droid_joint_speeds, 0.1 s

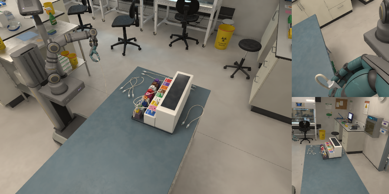R joints -63 14 -8 79 140 -104 29, 388 219 1171, 84 -22 -50, -49 -69 -53, 8, tips 12 28 105, 20 49 105, 6 49 105. Torso joints 525. Base. Camera 1268 -665 1977, -31 61 -72, 89 45 -1

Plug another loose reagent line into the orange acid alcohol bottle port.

[0.00, 0.07, 0.00, -0.07, 0.00, -0.02, 0.00, 1.00, 0.000, 0.000, 0.000, 0.000, 0.000, 0.000, 0.000, 0.000, 0.000, 0.000, 0.017, 0.069, -0.03]
